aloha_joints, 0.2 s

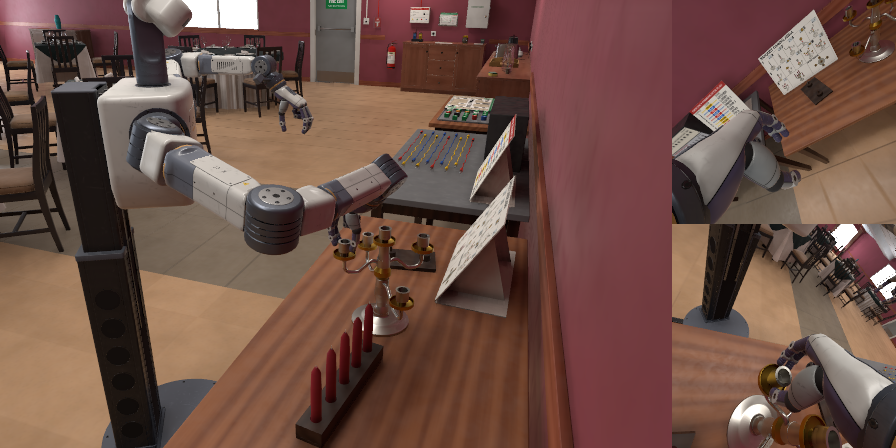R joints 71 52 -75 94 116 -86 -83, 473 -208 233, 1 1 -100, -54 84 0, 36, tips 15 21 125, 24 72 125, 6 72 126, -10 40 66, -21 40 59. L joints 38 105 -32 120 106 -54 -4, 430 400 373, 0 0 -100, -91 42 0, 55, tips 15 -12 125, 24 -82 125, 6 -82 126, -10 -40 66, -21 -39 59. Torso joints 720. Base. Camera 223 -1291 769, 19 90 -40, 98 -20 2
[0.670, 1.825, -0.557, 2.093, 1.850, -0.938, -0.077, 0.58, 0.015, -0.012, 0.125, 0.024, -0.082, 0.125, 0.006, -0.082, 0.126, -0.010, -0.040, 0.066, -0.021, -0.039, 0.059, 1.247, 0.912, -1.304, 1.645, 2.020, -1.496, -1.453, 0.37, 0.015, 0.021, 0.125, 0.024, 0.072, 0.125, 0.006, 0.072, 0.126, -0.010, 0.040, 0.066, -0.021, 0.040, 0.059, 0.720, 0.000, 0.000, 0.000]

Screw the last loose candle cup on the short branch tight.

[0.672, 1.828, -0.559, 2.095, 1.853, -0.936, -0.077, 0.58, 0.015, -0.012, 0.125, 0.024, -0.082, 0.125, 0.006, -0.082, 0.126, -0.010, -0.040, 0.066, -0.022, -0.039, 0.059, 1.270, 0.824, -1.314, 1.567, 2.010, -1.676, -1.657, 0.25, 0.015, 0.027, 0.125, 0.024, 0.066, 0.125, 0.006, 0.067, 0.126, -0.010, 0.040, 0.065, -0.021, 0.039, 0.060, 0.720, 0.000, 0.000, 0.000]
